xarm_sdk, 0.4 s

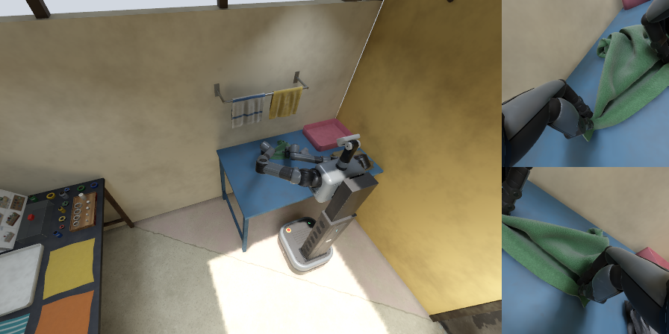R 608 15 20, 0 -1 -100, 96 -27 0, 0, tips 16 38 124, 24 50 125, 6 50 125, -13 47 121. L 677 204 35, 0 0 -100, -91 41 0, 0, tips 16 -35 123, 24 -52 125, 6 -50 125, -13 -47 121. Base. Camera -576 883 1469, 60 -26 -75, -35 -94 5
right.set_servo_cartesian([607.7, 15.3, 19.5, 179.9, 0.3, 74.1])
right.set_gripper_position(0)
right.move_thumb(15.6, 37.7, 123.8)
right.move_index(23.7, 50.1, 124.8)
right.move_middle(5.6, 49.8, 125.4)
right.move_ring(-12.6, 47.4, 121.2)
left.set_servo_cartesian([677.1, 203.9, 35.3, -179.7, -0.1, -114.5])
left.set_gripper_position(0)
left.move_thumb(16.0, -35.4, 123.4)
left.move_index(23.9, -51.9, 125.4)
left.move_middle(5.6, -50.4, 125.2)
left.move_ring(-12.6, -47.3, 121.1)
base.move(0.0, 0.0, 0.0)

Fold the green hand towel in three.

right.set_servo_cartesian([602.7, 12.0, 52.7, 178.8, 0.3, 78.5])
right.move_thumb(22.7, 78.1, 101.4)
right.move_index(21.8, 26.2, 112.1)
right.move_middle(5.6, 35.5, 117.7)
right.move_ring(-13.1, 47.3, 121.2)
left.set_servo_cartesian([659.9, 206.1, 63.2, -178.5, -0.3, -109.7])
left.move_thumb(22.7, -76.1, 101.5)
left.move_index(21.8, -24.0, 111.1)
left.move_middle(5.6, -36.6, 117.1)
left.move_ring(-12.7, -47.2, 121.1)
